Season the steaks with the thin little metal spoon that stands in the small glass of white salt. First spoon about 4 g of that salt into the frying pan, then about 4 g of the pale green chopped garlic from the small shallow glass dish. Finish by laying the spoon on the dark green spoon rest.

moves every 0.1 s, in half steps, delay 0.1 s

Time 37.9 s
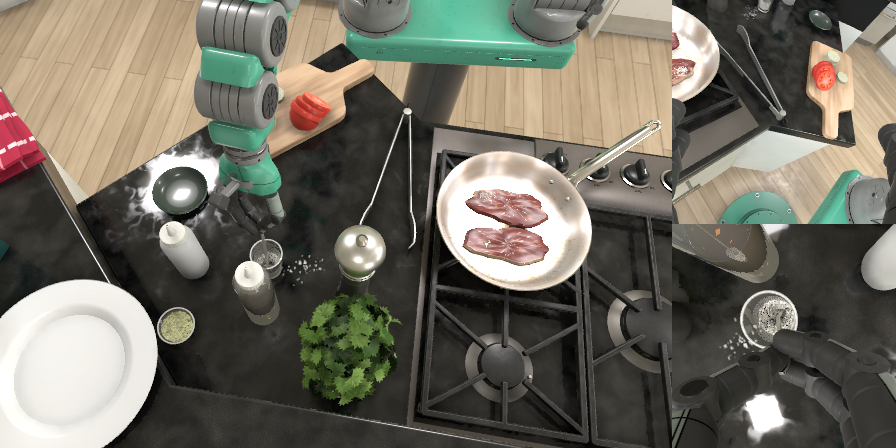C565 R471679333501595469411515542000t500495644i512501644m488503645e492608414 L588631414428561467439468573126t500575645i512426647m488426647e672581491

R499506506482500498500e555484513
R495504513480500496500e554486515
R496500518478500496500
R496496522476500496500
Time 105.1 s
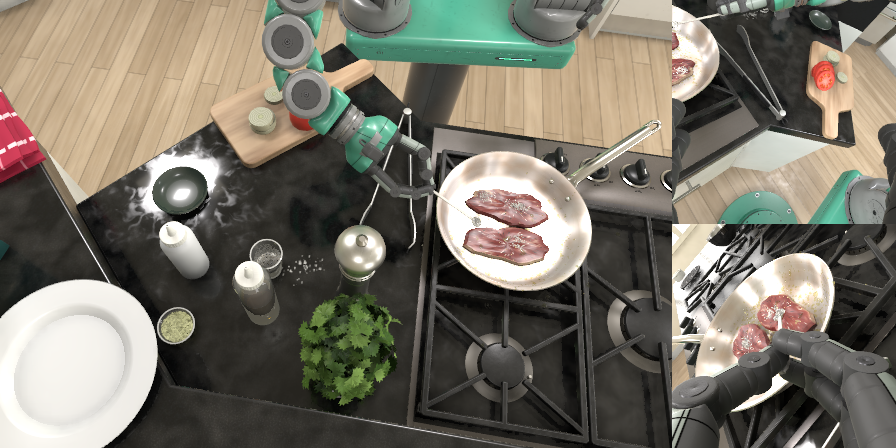C565 R538674348579541455439555442000t500495644i512501644m488503646e515609420 L588631414428561467440468573126t500575645i512426647m488426647e672581491

hold
hold
hold
hold
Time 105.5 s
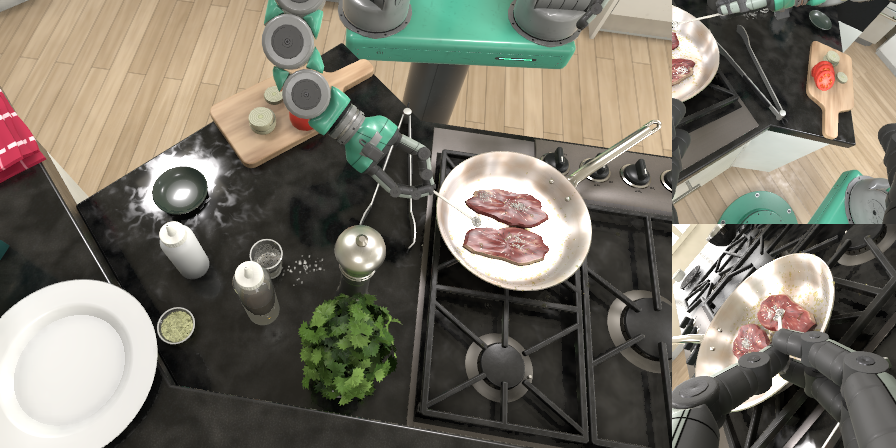C565 R538674348579541455439555442000t500495644i512501644m488503646e515609420 L588631414428561467440468573126t500575645i512426647m488426647e672581491

hold
hold
hold
hold
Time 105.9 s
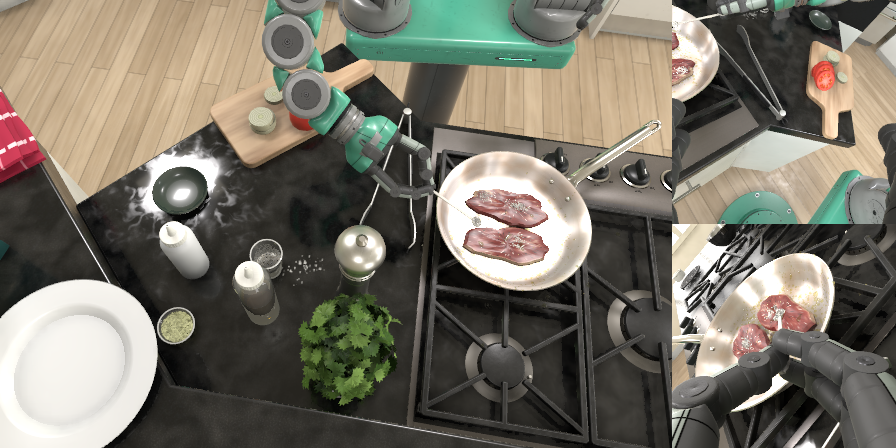C565 R538674348579541455439555442000t500495644i512501644m488503646e515609420 L588631414428561467440468573126t500575645i512426647m488426647e672581491

hold
hold
hold
hold
